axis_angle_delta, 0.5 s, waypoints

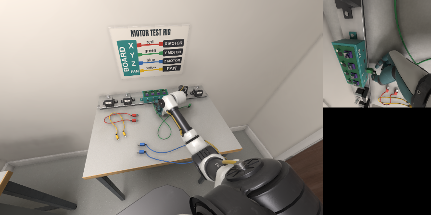R 601 -334 35, 86 43 -29, -18 -28 -94, 10, tips 15 29 124, 15 65 126, 6 43 74, -10 41 65, -21 39 59. Base. Head -32 45. Camera 77 -47 631, 58 -37 -72, -53 -85 2

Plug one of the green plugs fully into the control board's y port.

position: -0.2 0.1 0.0; rotation: -0.97 0.22 0.07 19.0; gripper: 0.9; thumb: -0.1 0.1 0.0; index: -0.1 0.0 0.0; middle: 0.0 0.0 0.0; little: 0.0 0.0 0.1
base: 0.0 0.0 0.0
